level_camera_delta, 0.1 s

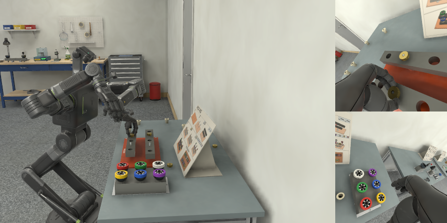R -256 385 1346, 0 100 0, 72 0 -70, 96, tips 15 -12 123, 21 106 124, 4 106 125, -13 107 122, -28 104 102. L -222 613 1742, 1 100 0, -58 0 -82, 24, tips 15 -28 124, 24 -67 125, 6 -66 125, -10 -40 66, -22 -39 59. Base. Camera 706, 0 26 97, 100 1 0

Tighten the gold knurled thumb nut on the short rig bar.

R499500500500500500500 L499500500500500500483t504471488i498514495m499513494r500500497l501499497 B500500500
